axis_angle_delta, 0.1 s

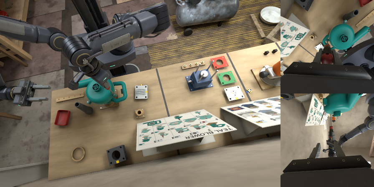R 405 -196 336, 18 98 -7, -98 18 -1, 45. L 421 76 341, 0 0 -100, -75 -66 0, 32. Base. Camera 714 242 888, -36 -3 -93, 19 98 -10

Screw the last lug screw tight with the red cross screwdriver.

right position: 0.0 0.0 0.0
left position: 0.0 0.0 -0.1; rotation: 0.52 -0.21 0.83 0.4; gripper: 2.2
base: 0.0 0.0 0.0
